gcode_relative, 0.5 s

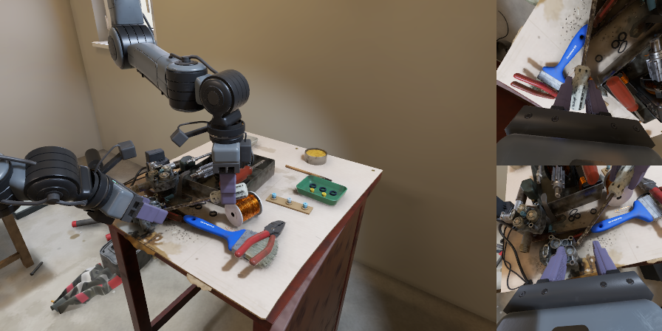R 304 56 57, 5 72 -70, 100 -8 -2, 50. L 417 167 84, 1 1 -100, -60 80 0, 28. Base. Camera 768 -255 440, -51 72 -47, 81 59 1

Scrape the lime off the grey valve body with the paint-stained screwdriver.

T1 G91 G1 X0.0 Y0.0 Z0.0 A0.0 B0.0 C0.0 S50.0
T2 G91 G1 X0.8 Y-12.5 Z37.7 A-1.6 B-15.1 C-10.4 S0.0
